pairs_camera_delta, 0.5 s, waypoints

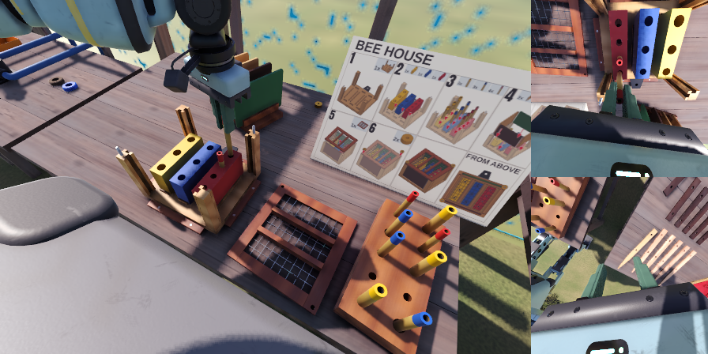R 475 90 155, 0 62 78, 96 -21 17, 48. L -80 -106 468, 1 62 78, -73 -53 42, 11. Base. Head 29 52. Camera 479, 0 -62 -78

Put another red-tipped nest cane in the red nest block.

R: position x=+0 y=+0 z=+0 | L: position x=-1 y=+16 z=+21 grip=-4 | base forward=+0 left=+0 turn_left=+0.0
